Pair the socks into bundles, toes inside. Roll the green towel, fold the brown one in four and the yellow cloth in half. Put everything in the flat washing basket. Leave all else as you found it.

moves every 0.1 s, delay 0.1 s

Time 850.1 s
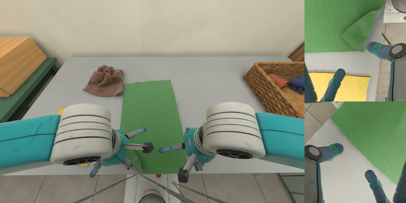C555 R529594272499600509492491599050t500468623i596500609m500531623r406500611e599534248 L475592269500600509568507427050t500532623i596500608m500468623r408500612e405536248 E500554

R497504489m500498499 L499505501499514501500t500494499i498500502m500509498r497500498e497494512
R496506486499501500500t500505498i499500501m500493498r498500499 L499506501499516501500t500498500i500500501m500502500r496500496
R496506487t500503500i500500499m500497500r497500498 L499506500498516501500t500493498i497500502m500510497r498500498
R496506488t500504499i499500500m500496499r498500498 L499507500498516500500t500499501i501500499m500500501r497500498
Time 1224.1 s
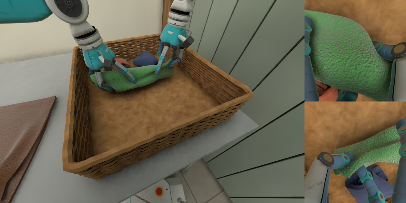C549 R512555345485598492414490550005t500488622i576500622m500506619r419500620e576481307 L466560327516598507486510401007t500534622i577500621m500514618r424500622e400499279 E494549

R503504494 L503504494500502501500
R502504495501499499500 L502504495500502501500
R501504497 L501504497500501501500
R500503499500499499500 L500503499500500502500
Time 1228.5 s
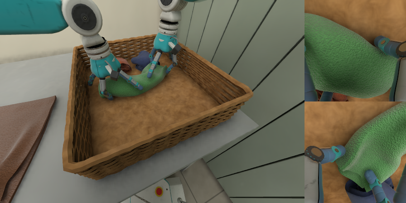C549 R507561350490599495414494550046t500471623i596500609m500530623r404500608e563485306 L466566325508600504482505402078t500546623i596500609m500454623r404500608e404500281 E494549

R499497500t500497500m500502500 L500498499
R499496500 Lt500505500m500494500
R499496500 L500497499t500503500m500496500
R499494500 L500494499t500503500m500496500
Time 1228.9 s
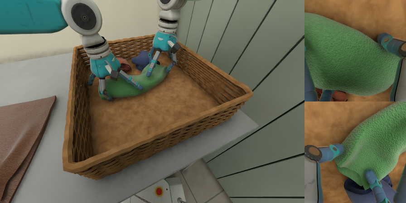C549 R506560350490599495414494550049t500468623i596500609m500531623r404500608e563485306 L466565325508600504482505402086t500550623i596500609m500451623r404500608e404500281 E494549

R498490500t500499500m500501500 L500491499t500503500m500497500
R498486501m500501500 L501486500t500502500
R499483501t500499500m500502500 L501482500t500502500m500498500
R499480500t500499500e502487503 L501479500
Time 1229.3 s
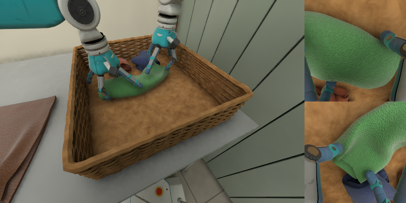C549 R505556351490599495414494550052t500467623i596500608m500532623r404500608e563482307 L467561325508600504482505402094t500554623i596500609m500446623r404500608e404498281 E494549

R499479499500501500500e505486502 L501478499500499500500t500499500m500501500
R500480499501503499500e504487503 L501478499499497501500
R501481498501506497500 L501478499499496502500t500498500
R502479496501507496500 L502476499499496503500t500495500m500507500
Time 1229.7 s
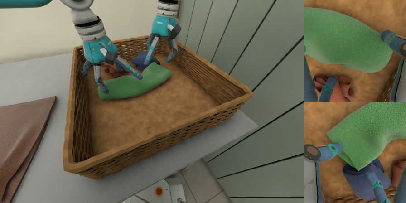C549 R505548351491599496415494553054t500466623i596500608m500534623r404500608e564476308 L467552325507600503485504401094t500553623i596500609m500447623r404500608e403494283 E494549

R503478494502507496500 L501475498499496503500t500497500m500504500
R503477493502507496500 L502473497499495502500t500496500m500507500
R504476492501507496500 L501471496498495502500t500489500i498500502m500516499r502500502e502484506
R505475491501507497500 L501470497498495503500t500498500i500500499m500502500r499500500e503482507
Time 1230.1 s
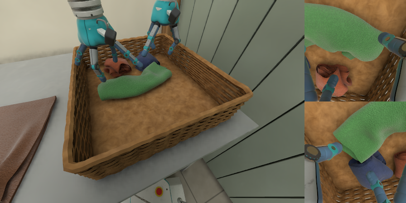C549 R507539349496600499421498562054t500466623i596500608m500534623r404500608e567469309 L467542324503600502492502400083t500549623i596500609m500453623r404500608e404488286 E494549

R506476491501506497500 L502471497499496503500t500503500m500499500
R504485493501504498500 L502481497499498501500t500503500m500494501
R501493497 Li503500497
Li503500497m500498500
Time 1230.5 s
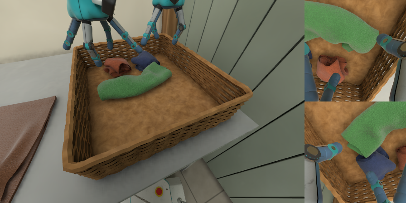C549 R509531346500600500426500567054t500466623i596500608m500534623r404500608e570465309 L468532323500600500496500400079t500548623i593500611m500455623r403500608e405484287 E494549

hold
L501498499
R499494499e499503500 L500494499e502499499
R499487499e500504499 L500487499e503496498
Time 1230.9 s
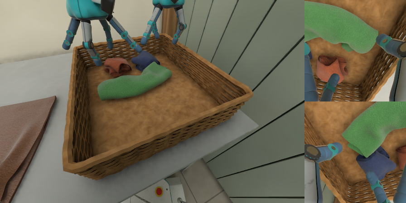C549 R509531346500600500426500567054t500466623i596500608m500534623r404500608e570465309 L468532323500600500496500400080t500547623i593500611m500453623r403500608e405484287 E494549

R500480499e501500498 L500480499e503491497
R501475498e501495498 L500474499e503486498
R501470499e500492498 L500470499e503484499
R500474499e499492498 L500474499e503485499
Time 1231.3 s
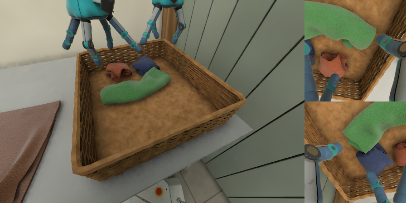C549 R508530346500600500426500567054t500466623i596500608m500534623r404500608e571472308 L467532323500600500496500400080t500547623i593500612m500453623r403500608e406487286 E494549

R500479499e498491498 L501479499e503486499
R500480499e498490498 L501480499e503486498
R500479499e498489498 L500479499e502485498
R501478499e497490498 L499478498e502485498
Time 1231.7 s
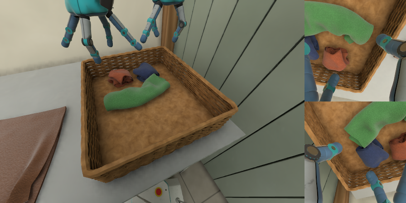C549 R508530346500600500426500567054t500466623i596500608m500534623r404500608e570477307 L468531323501600500496500400080t500547623i593500612m500453623r403500608e407489285 E494549

R500481499e497493497 L500481498e503488497
R500489498e496499497 L501488499e504494497
Re497504498 Le503500498
hold
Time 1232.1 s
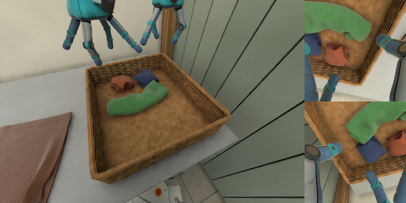C549 R509532346500600500426500567054t500466623i596500608m500534623r404500608e569484306 L468533323501600500496500400080t500547623i593500612m500453623r403500608e408494284 E494549

hold
R500497499500500500500
hold
B500500502
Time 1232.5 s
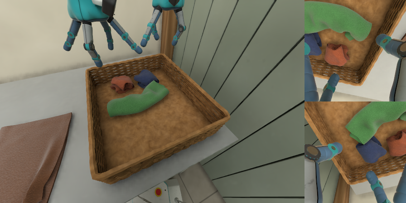C549 R508532346500600500426500567054t500466623i596500608m500534623r404500608e569484306 L468533323500600500496500400080t500547623i593500612m500453623r403500608e408494284 E494549

B499500509
B498500521
R499498498 L499498498 B497501534
L498498498500499500500 B496502545
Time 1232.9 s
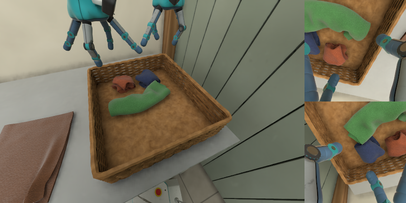C549 R508532346500600500426500567054t500466623i596500608m500534623r404500608e569484306 L468533323500600500496500400080t500547623i593500612m500453623r403500608e408494284 E494549

B496503554
R499499500 B495505563
B494506570
B493508576
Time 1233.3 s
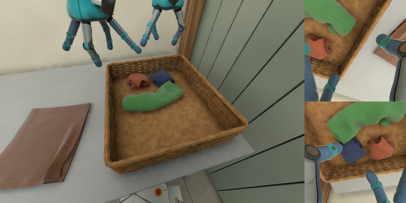C549 R508532346500600500426500567054t500466623i596500608m500534623r404500608e566484308 L467533323500600500497500400080t500547623i593500612m500453623r403500608e406494281 E494549

R500498499 L499499498 B492511579
B492514582
R500499500500499500500 B492516586
B493519584
